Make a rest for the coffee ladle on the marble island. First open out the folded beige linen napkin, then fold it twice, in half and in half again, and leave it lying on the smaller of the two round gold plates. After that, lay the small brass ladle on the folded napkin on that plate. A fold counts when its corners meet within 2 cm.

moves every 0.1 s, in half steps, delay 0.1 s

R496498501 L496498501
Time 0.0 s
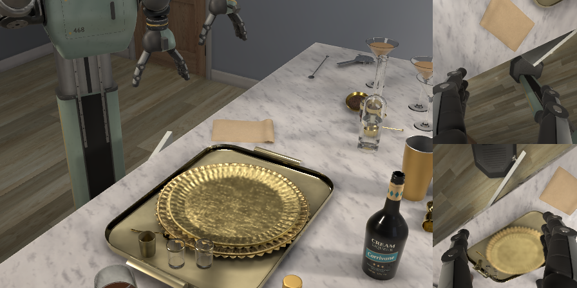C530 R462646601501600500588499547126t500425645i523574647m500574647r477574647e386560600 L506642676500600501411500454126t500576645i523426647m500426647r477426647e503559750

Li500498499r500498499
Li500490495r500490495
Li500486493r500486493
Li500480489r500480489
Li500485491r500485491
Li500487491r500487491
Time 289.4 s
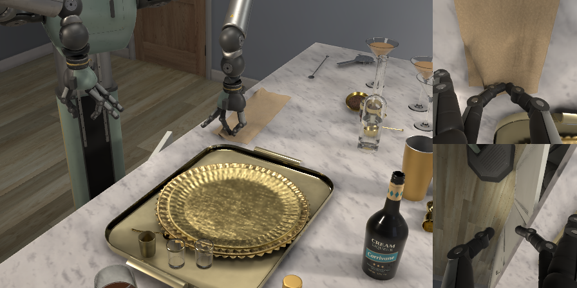C530 R407669589500600500599500488036t500472645i523603629m500526646r477602629e339573576 L514707632500600500586500449000t500509645i523404635m500496647r477407637e528587688

Lr500496497
L498490504t500501499i500498498m500499499
L498484504t500509500i500495496m500490500r500496497
L498486504t500514500i500494494m500484500r500496496
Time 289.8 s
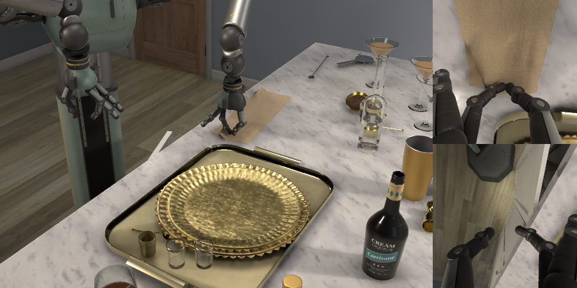C530 R407670589500600500599500488036t500472645i523603629m500526646r477602629e339573576 L514706632500600500586500449000t500511645i523403634m500493646r477403634e528586689

L500488503i500494495m500485500r500496496
Lr500496496
Lm500496500r500498498
Lt500501500
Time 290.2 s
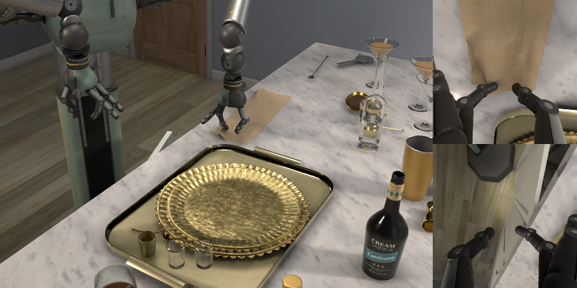C530 R407669589500600500599500488036t500472645i523603629m500526646r477602629e339573576 L514705632500600500586500449026t500523645i523398629m500479646r477404635e528585689

L498500501
L497502502r500496496
L497504502
hold
hold
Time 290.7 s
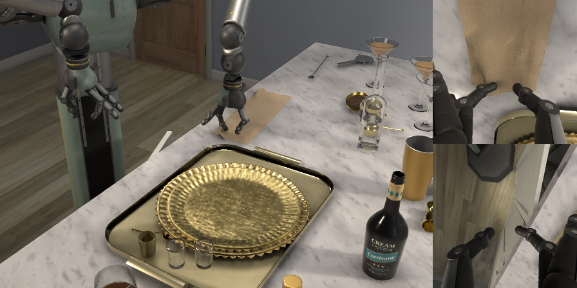C530 R407669589500600500599500488036t500472645i523603629m500526646r477602629e339573576 L514705632500600500586500449027t500523645i523397629m500479646r477405636e528586689

L497498500
hold
L498500501
L498504501
L498508501
L497510500
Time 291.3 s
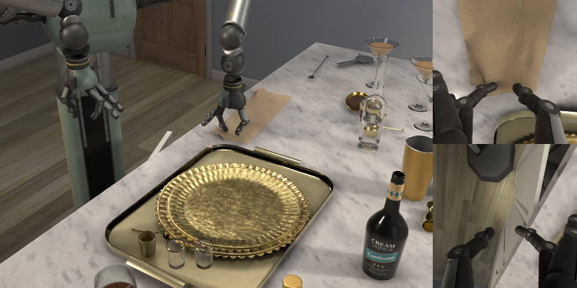C530 R407669589500600500599500488036t500472645i523603629m500526646r477602629e339573576 L514706632500600500586500449027t500523645i523397629m500479646r477405636e528586688

L497512500500498500500
L498510501
L498506501
hold
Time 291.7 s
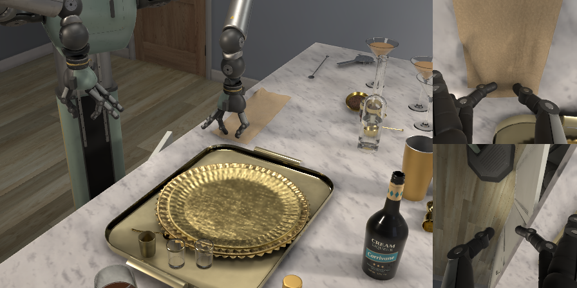C530 R407669589500600500599500488036t500472645i523603629m500526646r477602629e339573576 L514709632500600500586500449027t500523645i523397629m500479646r477405636e528587687

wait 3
L498500501
Lm500500501
hold
Lt500501500
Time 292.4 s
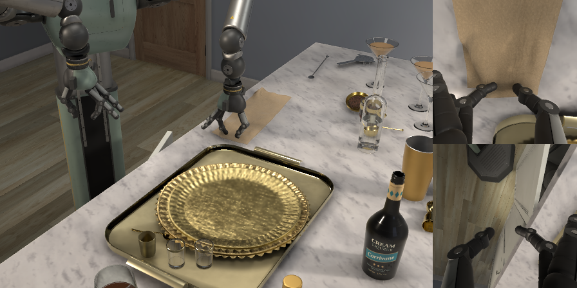C530 R407669589500600500599500488036t500472645i523603629m500526646r477602629e339573576 L514709632500600500586500449027t500523645i523397629m500479647r477405636e528587687

Lm500499501
Lm500499501
Lt500499500m500501500r500492493
Lt500495500m500505500
hold
Lt500495500m500505500
Lt500495500m500505500
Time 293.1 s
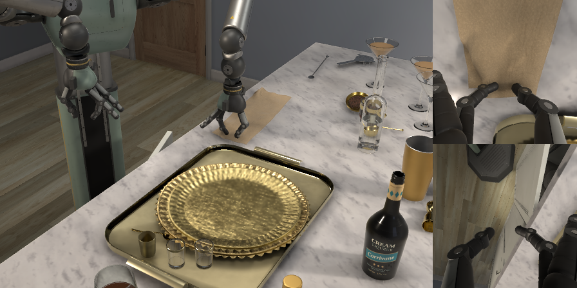C530 R407670589500600500599500488036t500472645i523603629m500526646r477602629e339573576 L514709632500600500586500449020t500520645i523397629m500483646r477400632e528587687

L498502504t500495500m500505500
Lt500495500m500505500
Lt500495500m500505500
L498500504t500494500m500505500
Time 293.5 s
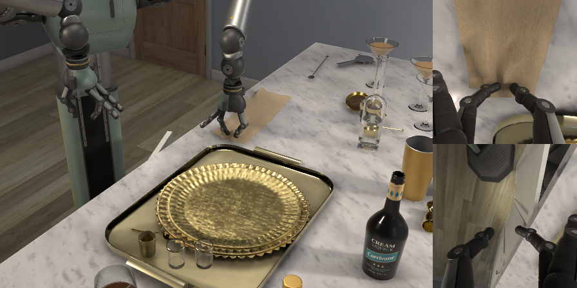C530 R407669589500600500599500488036t500472645i523603629m500526646r477602629e339573576 L514709632500600500586500449012t500516645i523397629m500487647r477400632e528587687

Lt500499500m500505500
L497502502m500506499
Lm500507499
Lm500507499
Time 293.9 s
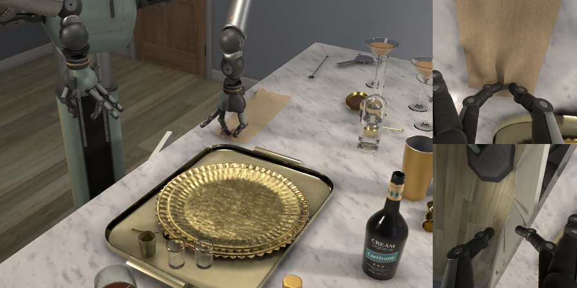C530 R407669589500600500599500488036t500472645i523603629m500526646r477602629e339573576 L514708632500600500586500449009t500516646i523397629m500490647r477400632e528587687

Lm500506499
L500500503m500506499
Lt500495498m500507497r500498498
L500502503t500486494i500503502m500519490r500500499
Lt500478490i500506505m500529482r500503503
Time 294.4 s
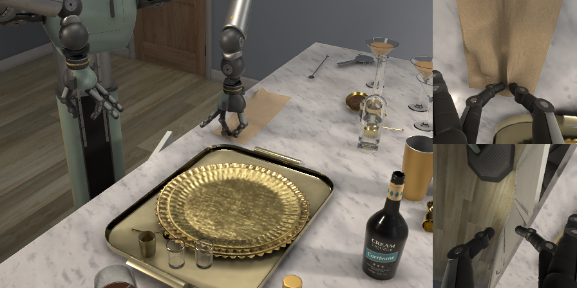C530 R407670589500600500599500488036t500472645i523603629m500526646r477602629e339573576 L514708632500600500586500449005t500516645i523397629m500493647r477400632e528587687

Lt500476488i500506505m500532478r500505504
Li500506505m500531480r500506504
Lt500481490i500506505r500506504
L498504501i500507505r500506504
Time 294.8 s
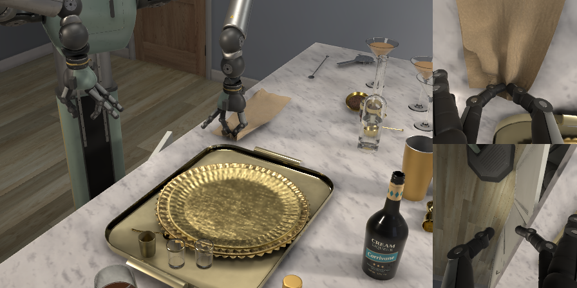C530 R407669589500600500599500488036t500472645i523603629m500526646r477602629e339573576 L514708632500600500586500449000t500512643i523405635m500495646r477407637e528587688

Li500507505r500507504
Lr500507504
Li500504502r500506503
L500496503i500502501r500505503
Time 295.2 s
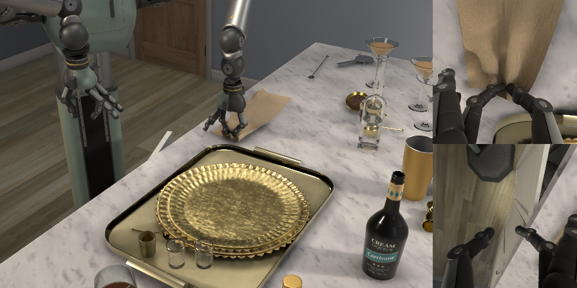C530 R407669589500600500599500488036t500472645i523603629m500526646r477602629e339573576 L514708632500600500586500449000t500512643i523412640m500495646r477415642e528587687

L504478505i500502501r500505502
L507460505500502500500i500504502
L505444506
L502438509r500502501
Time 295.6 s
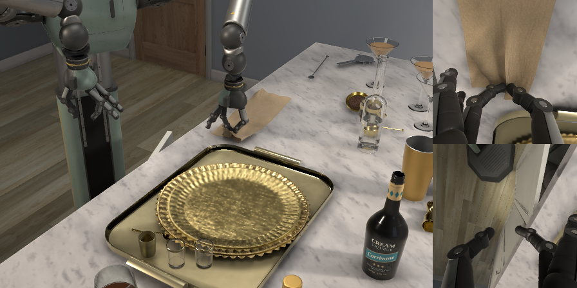C530 R407670589500600500599500488036t500472645i523603629m500526646r477602629e339573576 L515702632500600500586500449000t500512643i523416642m500495646r477421644e528583692

L499448508i500503501
L498464507i500503501
Li500503501
L498496501i500503501
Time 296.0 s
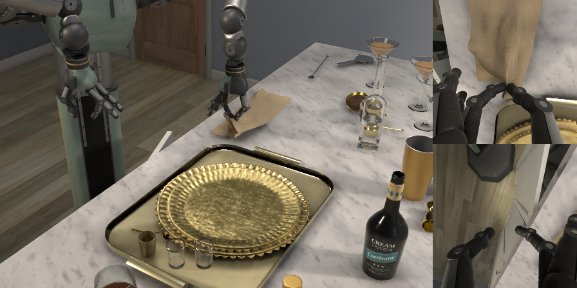C530 R407669589500600500599500488036t500472645i523603629m500526646r477602629e339573576 L516693634500600500586500449000t500512643i523420644m500495646r477422645e527579696

hold
hold
hold
hold
hold
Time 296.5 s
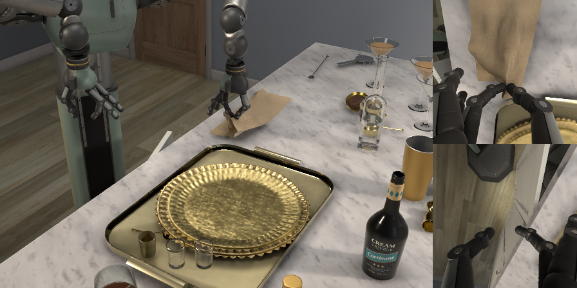C530 R407669589500600500599500488036t500472645i523603629m500526646r477602629e339573576 L516693634500600500586500449000t500512643i523422645m500495646r477422645e527579695

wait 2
R512504506500486500500
R527508509500470500500
R548514513500454500500 L498498501
R565520518500440500500
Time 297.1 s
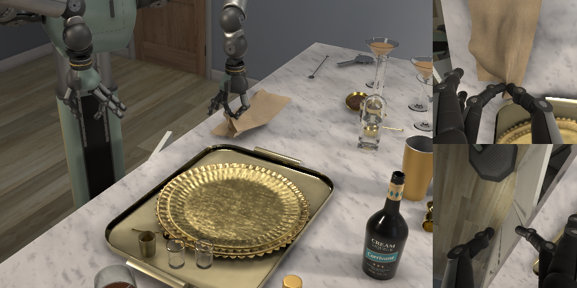C530 R411671590500600500600500503036t500472645i523603629m500526646r477602629e346573576 L516693634500600500586500449000t500512643i523422645m500495646r477422645e527579695

R572522520500432500500e583500508
R575522520500428500500e584500513
R572522520499426498500e582504517
R572524520500428497500e578508518
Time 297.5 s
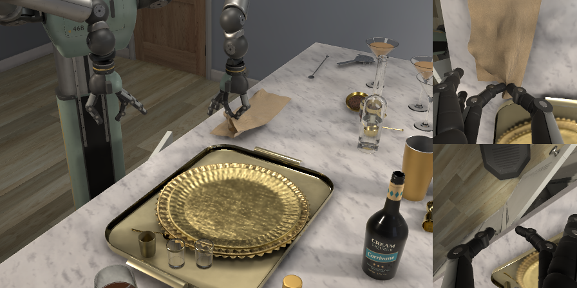C530 R428676594499600500585501552036t500472645i523603629m500526646r477602629e364573579 L516693634500600500586500449000t500512643i523422645m500495646r477422645e527579695

R572528520501428494500e572510520
R569532520498428491500
R569534520499428488500
R570534518499430486500
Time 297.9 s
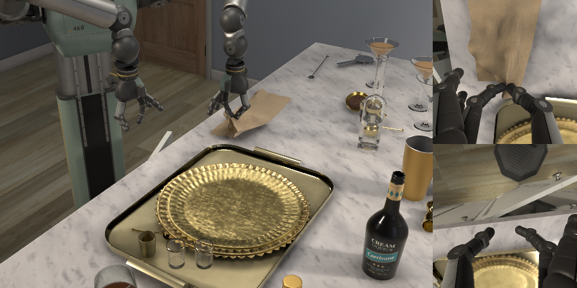C530 R444683598504600500545498589036t500472645i523603629m500526646r477602629e378576583 L516693634500600500586500449000t500512643i523422645m500495646r477422645e527579695

R569538517498430484500
R568538518498430484500e546522517
R566538519498432484500e545522518
R562534517499438486500e541526516
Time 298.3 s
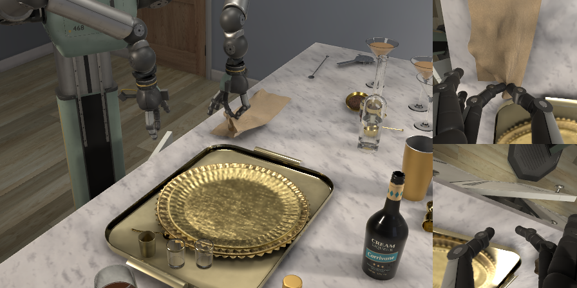C530 R460691601513599503494498600036t500472645i523603629m500526646r477602629e389581586 L516693633500600500586500449000t500512643i523422645m500495646r477422645e527579695

R547526511499452488500
R531516506498466491500
R512506506501482494500
hold
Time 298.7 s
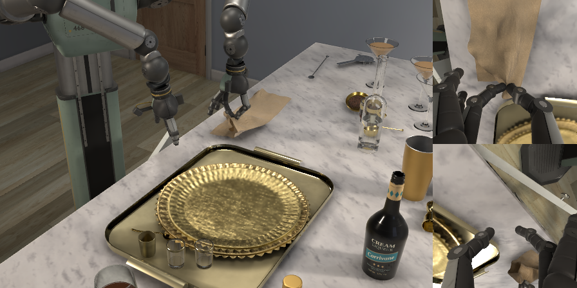C530 R470696603519598507462500592036t500472645i523603629m500526646r477602629e393584588 L516693634500600500586500449000t500512643i523422645m500495646r477422645e527579695

hold
hold
R498500501 L497496500504500505500
L496492501507500512500
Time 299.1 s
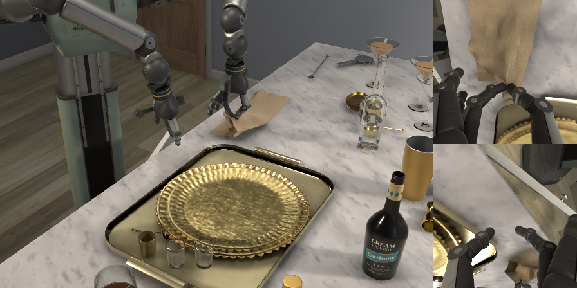C530 R470696603519598508461500592036t500472645i523603629m500526646r477602629e393585588 L516693634499600501586501449000t500512643i523422645m500495646r477422645e527579695

L493490501513500520500
L490488500517500525500
L487490503518500529500
L484494505519500531500
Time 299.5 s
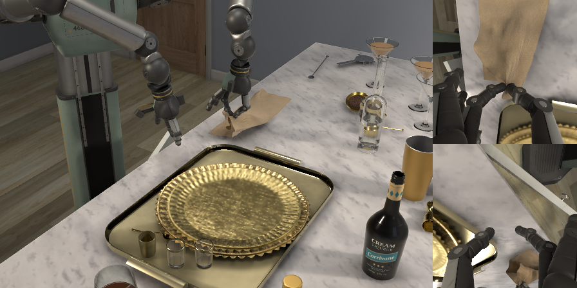C530 R470697603519598508461500592036t500472645i523603629m500526646r477602629e393585588 L514691634483598511584520450000t500511643i523422645m500495646r477422645e526579690

L481498508521500530500
L481500508519500528500
L483502508513500523500t500481491
L487500506508500514500
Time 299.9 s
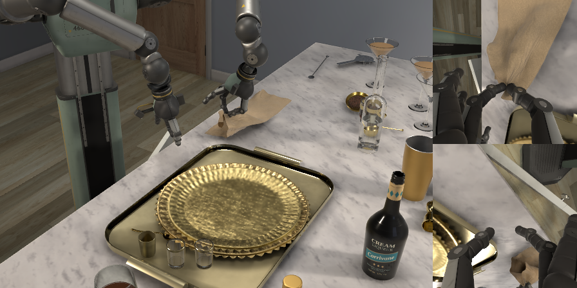C530 R470697603519598508461500592036t500472645i523603629m500526646r477602629e393585588 L510691635463589524577545455000t500511643i523422645m500495646r477422645e525582681

L492498503505500506500
L497498502
hold
hold
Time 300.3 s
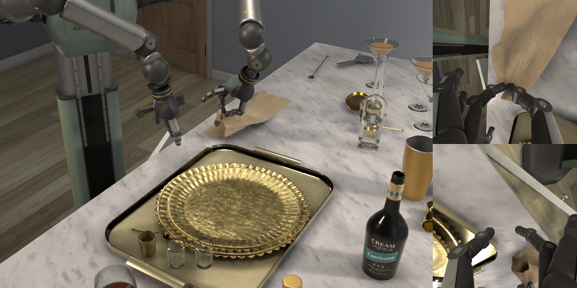C530 R470697603519598508461500592036t500472645i523603629m500526646r477602629e393585588 L510691636458587527575550456000t500511644i523422645m500495646r477422645e524583679

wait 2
L496498501
hold
L495498504
L483498514495504497500e507506515
L469496525491508495500
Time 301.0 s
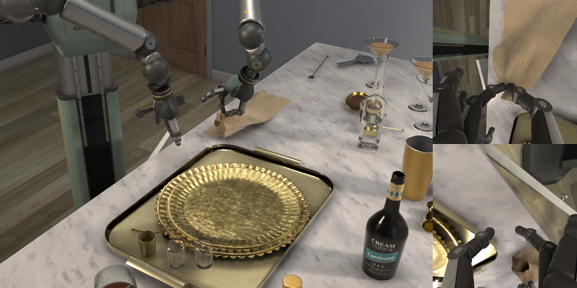C530 R470697603519598508461500592036t500472645i523603629m500526646r477602629e393585588 L508691637460588526575548455000t500511644i523422645m500495646r477422645e525583681

L455496533488510491500
R497496502 L450496537486512488500
L450500540483514485500
L453506540482514484500
